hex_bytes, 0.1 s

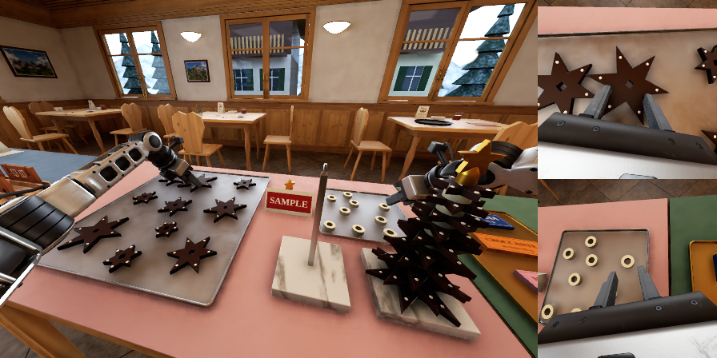R 351 271 404, -2 77 64, 100 0 4, 35. L -285 311 590, 28 84 47, 86 0 -52, 57. Base. Camera 1132, 0 45 89, 100 0 0

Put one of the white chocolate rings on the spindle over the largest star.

800800800800800800AD781E8037C7800800800920800800800
